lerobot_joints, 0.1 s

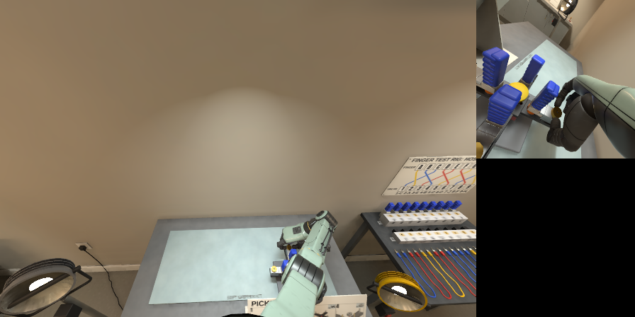R joints 35 40 39 31 -100 -124, 570 -227 109, 0 1 -100, 3 100 1, 13, tips 19 34 128, 27 79 131, 8 53 89, -13 50 79. Torso joints 775. Base. Camera 117 5 1010, 80 5 -60, 7 -100 0
{"j1.pos": 34.8, "j2.pos": 39.6, "j3.pos": 39.4, "j4.pos": 31.1, "j5.pos": -99.9, "j6.pos": -123.6, "grip.pos": 11, "thumb_x.pos": 19.2, "thumb_y.pos": 34.2, "thumb_z.pos": 127.7, "index_x.pos": 27.0, "index_y.pos": 79.4, "index_z.pos": 130.9, "middle_x.pos": 8.3, "middle_y.pos": 53.5, "middle_z.pos": 89.1, "ring_x.pos": -13.5, "ring_y.pos": 49.6, "ring_z.pos": 78.8, "t1.pos": 774.5, "forward.pos": 0.0, "left.pos": 0.0, "turn_left.pos": 0.0}

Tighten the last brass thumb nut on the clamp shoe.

{"j1.pos": 34.8, "j2.pos": 39.6, "j3.pos": 39.4, "j4.pos": 31.1, "j5.pos": -99.9, "j6.pos": -123.6, "grip.pos": 7, "thumb_x.pos": 6.2, "thumb_y.pos": 38.2, "thumb_z.pos": 127.7, "index_x.pos": 39.0, "index_y.pos": 74.4, "index_z.pos": 130.9, "middle_x.pos": 8.2, "middle_y.pos": 53.5, "middle_z.pos": 89.2, "ring_x.pos": -13.5, "ring_y.pos": 49.6, "ring_z.pos": 78.0, "t1.pos": 774.5, "forward.pos": 0.1, "left.pos": 0.0, "turn_left.pos": 0.0}
